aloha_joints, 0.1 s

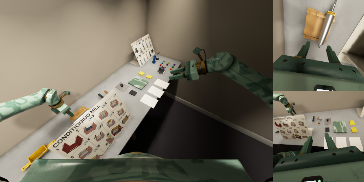R joints 56 60 -54 100 -87 61 -62, 503 -201 397, 30 77 -57, 93 -37 0, 42. L joints 50 66 -79 78 -122 71 -36, 401 485 128, 0 1 -100, -51 -86 -1, 56. Torso joints 500. Base. Head 0 50. Camera 102 0 733, 64 0 -77, 0 -100 0
[0.879, 1.145, -1.373, 1.360, -2.126, 1.242, -0.634, 0.51, 0.977, 1.040, -0.949, 1.749, -1.516, 1.069, -1.074, 0.39, 0.500, 0.000, 0.000, 0.000, 0.001, 0.872]

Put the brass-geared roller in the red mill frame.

[0.877, 1.146, -1.371, 1.358, -2.122, 1.239, -0.637, 0.51, 0.979, 1.039, -0.950, 1.753, -1.520, 1.067, -1.068, 0.39, 0.500, 0.014, -0.012, -0.025, 0.001, 0.871]
